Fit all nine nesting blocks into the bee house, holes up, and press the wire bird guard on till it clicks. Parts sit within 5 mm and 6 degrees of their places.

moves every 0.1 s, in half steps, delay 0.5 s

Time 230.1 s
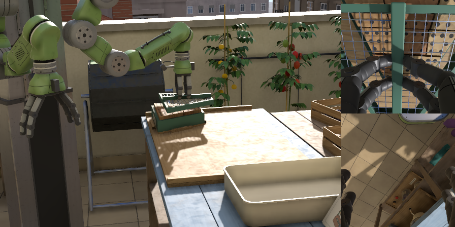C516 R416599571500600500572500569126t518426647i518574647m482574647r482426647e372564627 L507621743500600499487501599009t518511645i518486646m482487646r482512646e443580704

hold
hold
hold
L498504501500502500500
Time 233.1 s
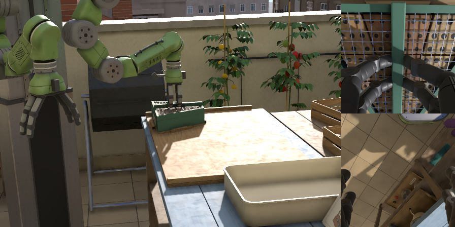C516 R417599571500600500572500569126t518426647i518574647m482574647r482426647e372564627 L502631745500600500489500599009t518511645i518487646m482487646r482512646e440584702

L498496501t500501499i500499499m500499499r500501499
L498492501t500501499i500498499m500498499r500501499
L498480501t500505500i500495500m500495500r500505500
L498464501t500513500i500488500m500488500r500513499
L498446501t500517501i500484501m500484501r500517500
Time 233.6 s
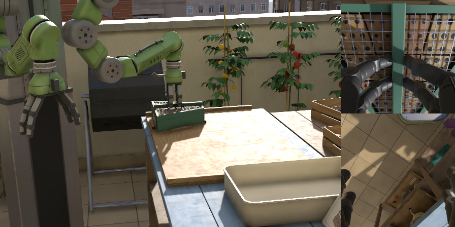C516 R416599571500600500572500569126t518426647i518574647m482574647r482426647e372564627 L502630745500600500489500599013t518514646i518485647m482486647r482514647e440584702

L497432499m500487500
L498422501
L500420500
L498430501
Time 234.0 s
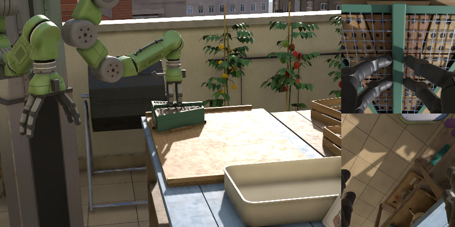C516 R417599571500600500572500569126t518426647i518574647m482574647r482426647e372564627 L502627745500600500489500599020t518517646i518482646m482482646r482517646e440583703

L498444501
L498462501
L498476501
hold
